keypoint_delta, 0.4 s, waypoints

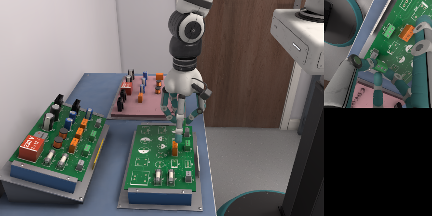R 50 439 690, -2 100 -1, -90 -1 44, 17, tips 0 -18 146, 100 -33 140, 11 15 146, -7 10 143, -88 -29 145. Base. Camera 516, -1 51 86, 100 1 0

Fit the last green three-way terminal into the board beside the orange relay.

R507496460478501500516501502t500507496i500500500m496490495r499501501l500500500 B500500500
